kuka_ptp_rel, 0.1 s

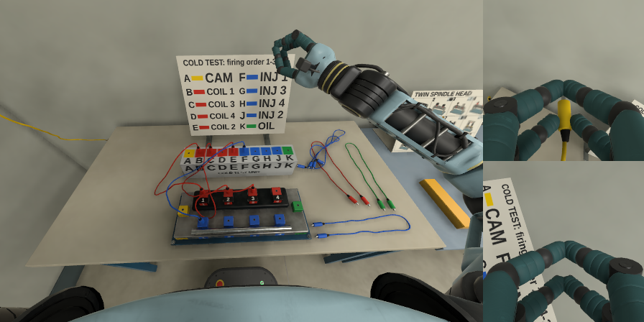R joints 64 62 -54 120 29 -20 75, 584 -118 1271, 79 60 10, 14 -35 93, 0, tips 19 -4 129, 19 6 130, -19 5 130, -19 -5 130. L joints 85 116 -57 112 104 -42 121, 459 523 1306, 96 0 -29, 15 -85 50, 0, tips 19 5 130, 19 -6 130, -19 -11 131, -19 14 131. Torso joints 723. Base. Head -2 52. Camera 127 -2 1416, 61 -2 -79, -4 -100 0

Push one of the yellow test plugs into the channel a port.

L: PTP_REL {A1 -1.20, A2 -0.83, A3 1.07, A4 -1.17, A5 0.36, A6 -3.87, A7 -0.48}
